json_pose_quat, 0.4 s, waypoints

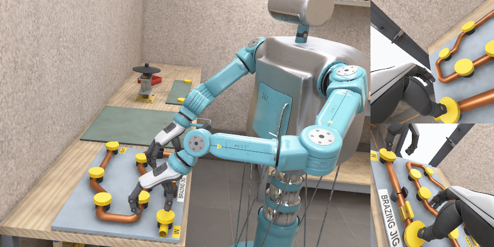R 525 13 76, -1 0 -100, 100 9 -1, 63, tips 15 7 125, 24 86 126, 7 86 126. L 632 241 75, 0 0 -100, -99 16 1, 62, tips 15 -8 124, 23 -85 126, 7 -85 126. Base. Camera 874 990 634, -36 -86 -37, -93 35 8
{"right": {"position": [0.525, 0.013, 0.076], "rotation": [0.003, -0.673, -0.739, 0.001], "gripper": 0.063, "thumb": [0.015, 0.007, 0.125], "index": [0.024, 0.086, 0.126], "middle": [0.007, 0.086, 0.126]}, "left": {"position": [0.632, 0.241, 0.075], "rotation": [0.001, 0.646, -0.763, -0.002], "gripper": 0.062, "thumb": [0.015, -0.008, 0.124], "index": [0.023, -0.085, 0.126], "middle": [0.007, -0.085, 0.126]}, "base": [0.000, 0.000, 0.000]}

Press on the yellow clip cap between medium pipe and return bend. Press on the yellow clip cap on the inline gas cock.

{"right": {"position": [0.530, 0.013, 0.048], "rotation": [0.001, -0.673, -0.740, 0.000], "thumb": [0.015, 0.008, 0.125], "middle": [0.006, 0.086, 0.126]}, "left": {"position": [0.638, 0.240, 0.048], "rotation": [0.000, 0.646, -0.763, -0.002], "thumb": [0.016, -0.008, 0.124], "index": [0.024, -0.085, 0.126], "middle": [0.006, -0.085, 0.126]}}
